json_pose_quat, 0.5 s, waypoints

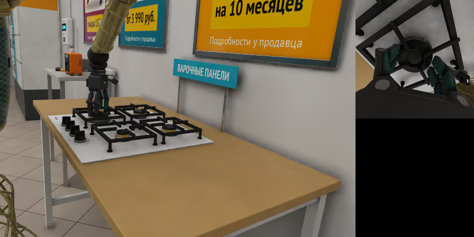R 502 269 61, 0 0 -100, -60 -80 0, 79. Base. Camera 283 -965 344, 43 87 -24, 90 -43 7
{"arm": {"position": [0.502, 0.269, 0.061], "rotation": [0.001, 0.948, -0.318, 0.001], "gripper": 0.079}, "base": [0.000, 0.000, 0.000]}

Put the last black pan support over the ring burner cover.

{"arm": {"position": [0.500, 0.257, 0.087], "gripper": 0.082}}
